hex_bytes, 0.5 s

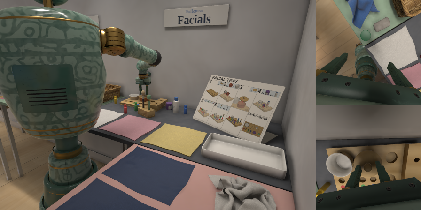R -105 363 1415, 3 100 8, 95 0 -30, 40. L -567 220 1086, 0 100 0, 96 0 27, 110. Base. Camera 448, 0 31 95, 100 -1 0

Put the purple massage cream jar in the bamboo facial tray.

7A29DB56184184457CA34800800800800800800000800800800
